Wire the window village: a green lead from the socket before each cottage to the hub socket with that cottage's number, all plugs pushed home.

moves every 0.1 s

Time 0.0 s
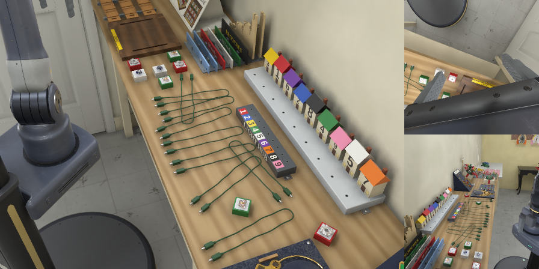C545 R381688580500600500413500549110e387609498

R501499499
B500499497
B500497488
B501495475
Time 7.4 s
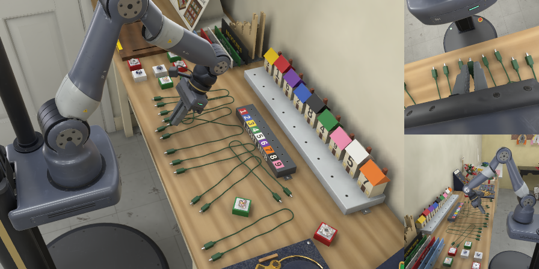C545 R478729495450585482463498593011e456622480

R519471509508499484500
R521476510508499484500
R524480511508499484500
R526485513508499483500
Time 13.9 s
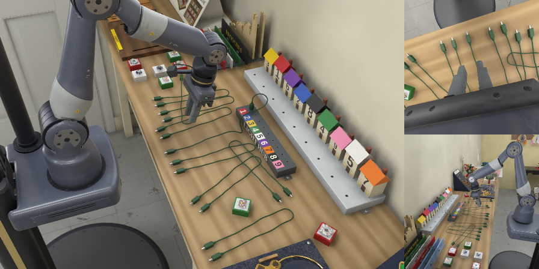C545 R490724489471595491463498593022e443613470

R487534492492501516500
R492531495493501513500
R495524498495501509500
R497514499
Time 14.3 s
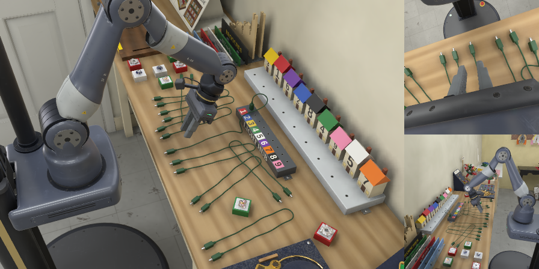C545 R486736487455588483465500594022e458622476

R498504499499500501500
hold
hold
R495504498499500504500
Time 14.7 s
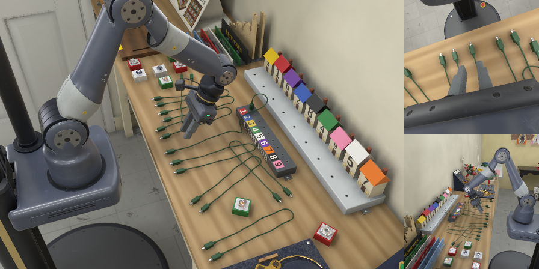C545 R486736487454587482465500594022e459623476

R490510497498500508500
R485515496496499512500
R482516495495499513500
R484516495496500512500
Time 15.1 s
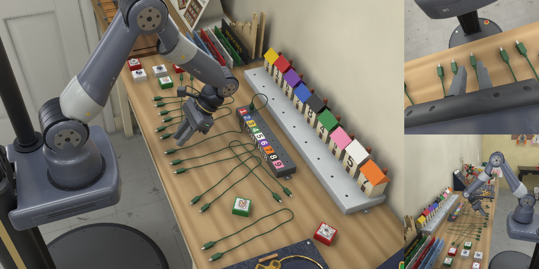C545 R479743485440576477464500593022e467629480

R487515496497500510500
R490514497498500506500
R493513497498500504500
R495512498
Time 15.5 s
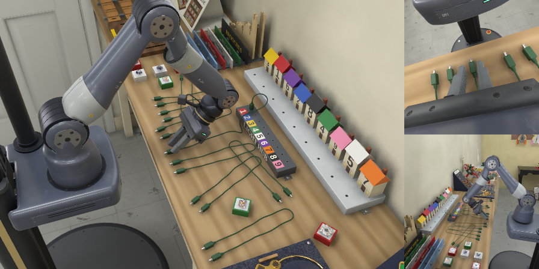C545 R476749484433570474464500593022e473635483

R497511498
R498506499
R499502499
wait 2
R499502499500500500478
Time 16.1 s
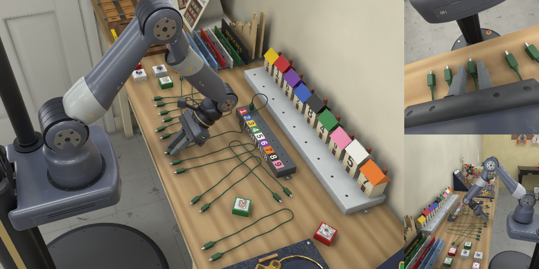C545 R475751484433570474464500593021e474637483

hold
hold
hold
hold
hold
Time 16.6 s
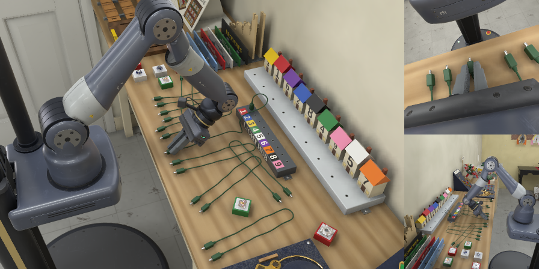C545 R475751484432569475464499593011e475637483

R500494499500499499500
R501481500
R506471508502500496500
R516468519506500491500
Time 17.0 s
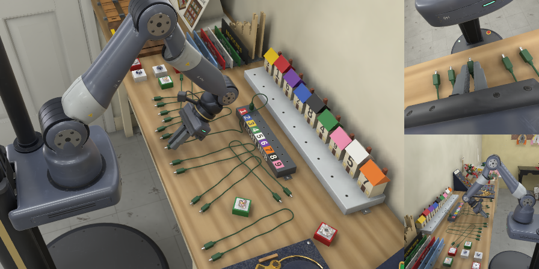C545 R477744486435572475464499593011e470632482

R523473527509499487500
R526478532510498485500
R527482533509498485500
R527484534510499484500
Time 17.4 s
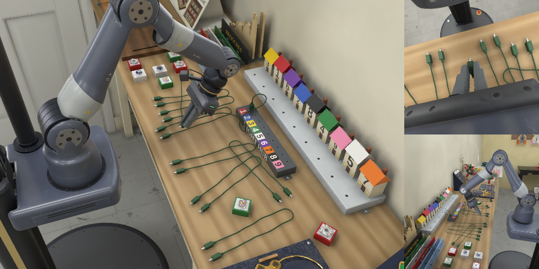C545 R488734499452586484461495592011e461625482

R527484534510499484500
R527483533509498484500
R527484533509498484500
R527484532510498484500
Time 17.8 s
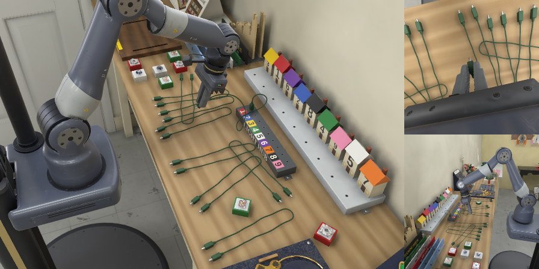C545 R499728514474596496457492590011e455622482

R528484532510498484500
R528485532509498484500
R529487531508498484500
R531488530509498483500
